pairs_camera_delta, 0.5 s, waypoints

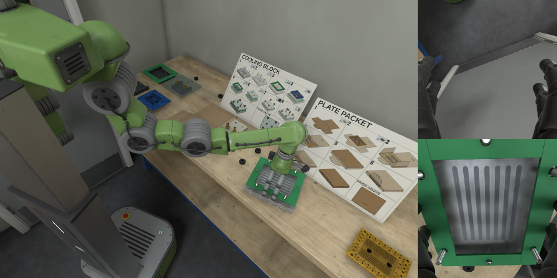R 264 159 944, -1 70 71, -49 61 -62, 126, tips 19 -85 140, 18 86 139, -18 86 139, -18 -85 139. L -857 -24 1202, 0 70 71, -94 25 -25, 126, tips 18 74 147, 18 -74 147, -18 -74 147, -18 74 147. Base. Camera 832, 0 -70 -71

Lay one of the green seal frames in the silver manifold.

R: position x=+0 y=+8 z=+9 thumb thumb_x=+0 thumb_y=+23 thumb_z=+8 index index_x=+0 index_y=-31 index_z=+10 middle middle_x=+0 middle_y=-38 middle_z=+11 ring ring_x=+0 ring_y=+34 ring_z=+10 | L: position x=+0 y=+0 z=+0 rotation rx=+0.0 ry=+0.1 rz=+0.0 | base forward=+0 left=+0 turn_left=+0.0
